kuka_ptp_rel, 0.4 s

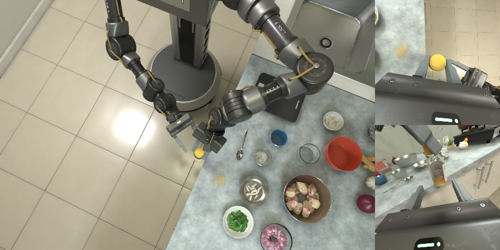R joints 41 -15 -71 59 2 -9 -145, 561 319 36, 50 85 -14, 86 -51 0, 70. L joints 102 59 -109 111 -53 -17 -55, 591 359 112, 53 -13 -84, -23 -97 0, 38. Torso joints 736. Camera 740 381 1101, -22 -11 -97, -42 91 0

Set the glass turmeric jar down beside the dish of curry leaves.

R: PTP_REL {A1 -0.02, A2 0.00, A3 -0.03, A4 0.15, A5 0.04, A6 -0.14, A7 -0.05}
L: PTP_REL {A1 -0.64, A2 -5.08, A3 -1.08, A4 -19.67, A5 3.43, A6 8.48, A7 -7.90}
L: GRIP(30.5)
